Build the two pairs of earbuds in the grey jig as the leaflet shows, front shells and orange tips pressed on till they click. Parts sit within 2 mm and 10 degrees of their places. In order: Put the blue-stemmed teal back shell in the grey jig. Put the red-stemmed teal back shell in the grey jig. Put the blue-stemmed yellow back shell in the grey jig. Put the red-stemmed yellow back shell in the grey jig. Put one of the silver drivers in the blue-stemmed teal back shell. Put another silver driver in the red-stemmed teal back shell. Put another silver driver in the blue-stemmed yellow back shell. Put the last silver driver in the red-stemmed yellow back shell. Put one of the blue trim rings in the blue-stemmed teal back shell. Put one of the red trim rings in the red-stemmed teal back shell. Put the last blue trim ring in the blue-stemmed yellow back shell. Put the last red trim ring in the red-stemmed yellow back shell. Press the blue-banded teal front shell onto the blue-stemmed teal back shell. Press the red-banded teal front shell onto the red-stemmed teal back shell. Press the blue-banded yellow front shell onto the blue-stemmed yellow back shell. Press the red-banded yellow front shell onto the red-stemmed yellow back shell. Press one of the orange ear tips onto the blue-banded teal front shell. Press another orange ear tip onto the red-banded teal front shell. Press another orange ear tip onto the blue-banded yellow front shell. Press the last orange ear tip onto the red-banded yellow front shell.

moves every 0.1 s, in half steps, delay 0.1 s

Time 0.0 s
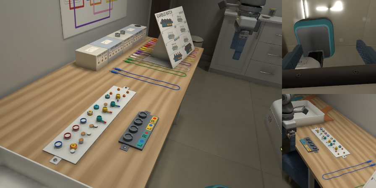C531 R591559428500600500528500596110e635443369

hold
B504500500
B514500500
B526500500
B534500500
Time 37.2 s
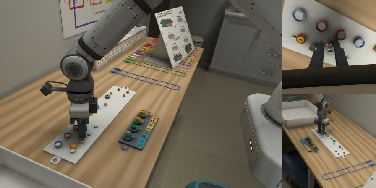C531 R468613368500600500484500599016e534490369

hold
R500500500500500500497
R500500500500500500497
R500500500500500500497
R500490500
R500476500
R512460503500506500500
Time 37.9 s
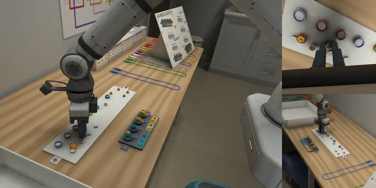C531 R467612368500600500484500599012e534490369

R531444508500518500500
R556448515500528500500
R582468519500534500500
R595490523500536500500
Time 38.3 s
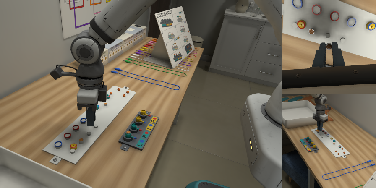C531 R476602370500600500499500600012e541480370

R599496524500536500500
R597500523501534498500
R591502522501532498500
R572506517500526500500
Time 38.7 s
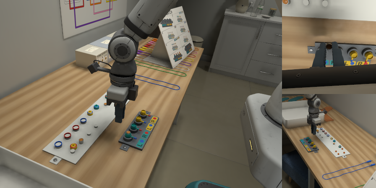C531 R499602375500600500528500596012e554468373

R546510512500516500500
R523510506501508498500
R508506502501504498500
hold
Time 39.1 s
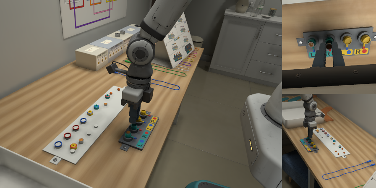C531 R506604377500600500536500593012e555466374

hold
hold
R502508501
R502518501
R502518501
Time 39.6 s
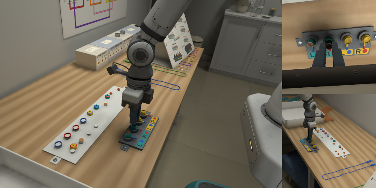C531 R506605377500600500536500593012e555467374

R500512500
R500508500
R500506500
R500504500
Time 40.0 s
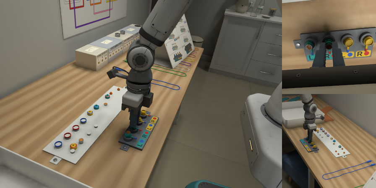C531 R506608377500600500536500593012e553469374

hold
hold
R500500500500500500509
hold
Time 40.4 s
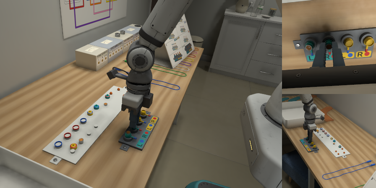C531 R506608377500600500536500593014e552469374

hold
hold
R500498500
R497488505
R488478513
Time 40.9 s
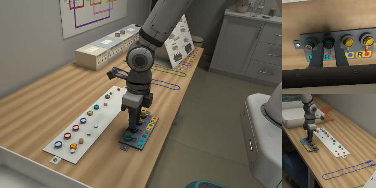C531 R506607377500600500536500593021e553468374

R471480534
R452488556
R441496569
R435500574
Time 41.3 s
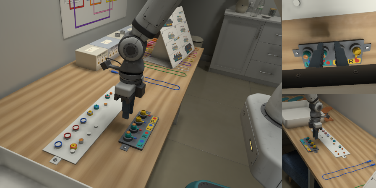C531 R497604388501600500536500593021e551471380

R435500576
R435500576
R440504571
R447508561
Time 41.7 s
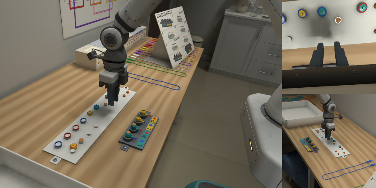C531 R483604404501600500536500593021e545479389

R465516540
R482520520
R494514507
R499504502
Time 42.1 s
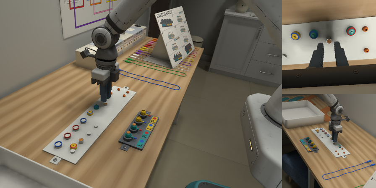C531 R478608410501600500536500593021e542484392

hold
hold
R498496485500494500500
R495492466500488500500
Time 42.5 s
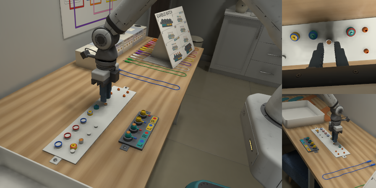C531 R478608409500600500535500594021e542484392

R489494439500476500500
R485498415500466500500
R481500400500460500500
R480498396500458500500
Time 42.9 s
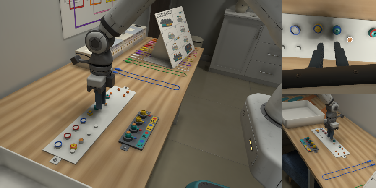C531 R475607392500600501513499599021e540483382

R480498394498456499500
R480500394498456499500
R481500400500460500500
R484500409500464500500
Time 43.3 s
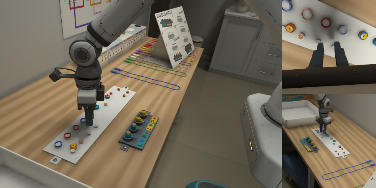C531 R470607370501600501481499598021e538485370

R489504433498474501500
R492506459498484501500
R496504483
R500500494500498500500
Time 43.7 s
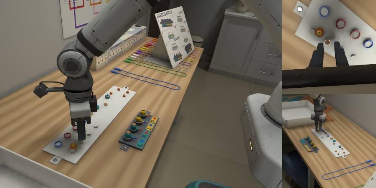C531 R468608360500600500468500595021e537486365

hold
hold
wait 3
R498498501
hold
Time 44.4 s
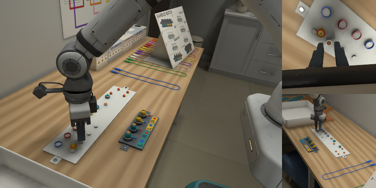C531 R468608360500600500467500595021e537487365

R500500500
hold
hold
R500506500
R500514500
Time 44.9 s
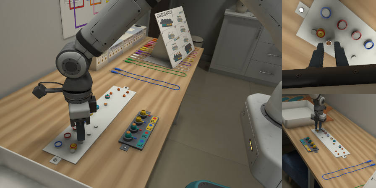C531 R468608360500600500467500595021e536487365

R500516500
R502514501
R502512499
R500508500
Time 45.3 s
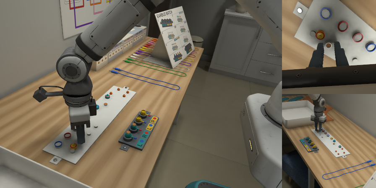C531 R468611360500600500467500595021e536488365

R500502500
hold
hold
hold
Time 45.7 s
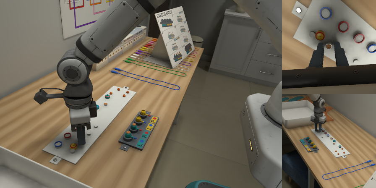C531 R468612360500600500467500595021e535489365

R500500500500500500489
hold
hold
hold
R500500500500500500497
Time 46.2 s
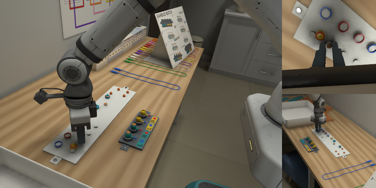C531 R468612360500600500467500595012e535489365

R500500500500500500497
R500498500500500500497
R500486500
R503470503500504500500
R521456514500514500500
R540452527500526500500
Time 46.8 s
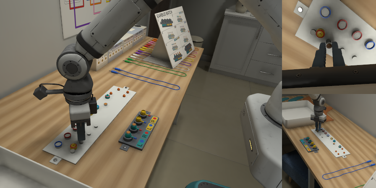C531 R469608360500600500470500595012e536487365

R562464541500534500500
R576484549500538500500
R583496555500538500500
R583498555500538500500
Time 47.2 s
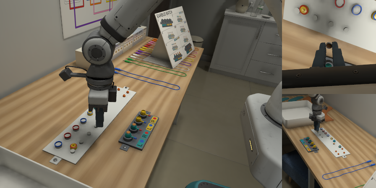C531 R483602369500600500495500600012e545476369

R582498557501538498500
R582500557501536498500
R578502551501534498500
R567502544500530500500
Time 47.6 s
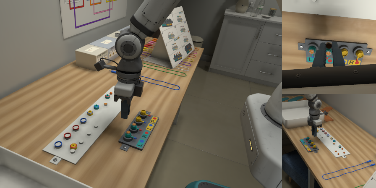C531 R501602381500600500522500598012e553468376

R548508531502522501500
R528512518502514499500
R513508507501506498500
hold
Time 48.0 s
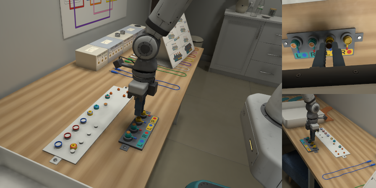C531 R510604387500600500536500593012e557465380

hold
hold
hold
hold
R500510500
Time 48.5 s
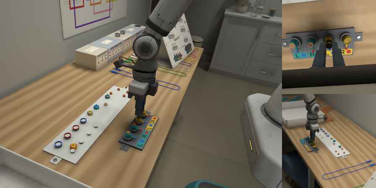C531 R510603387500600500536500593012e557465380

R502518499
R502518499
R500512500
R500510500
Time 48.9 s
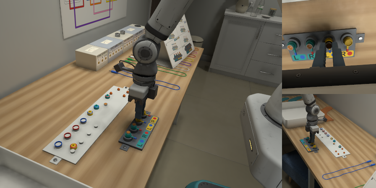C531 R510607387500600500536500593012e555467380

R500508500
hold
hold
R500500500500500500509
hold
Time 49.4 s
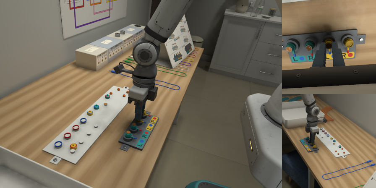C531 R510608387500600500536500593012e554468380

hold
hold
hold
hold
R498494501
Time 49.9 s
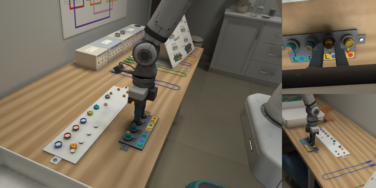C531 R510608387500600500536500593021e554468380

R493484504
R477480517
R457484532
R439492544
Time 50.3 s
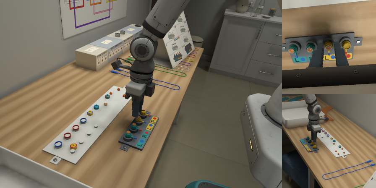C531 R505604390500600500536500593021e554468382

R427496551
R423498557
R421500556
R426502553
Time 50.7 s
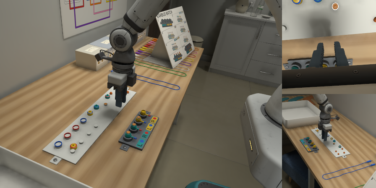C531 R489604402501600500536500593021e548475388

R434506547
R449512536
R470520521
R487518509
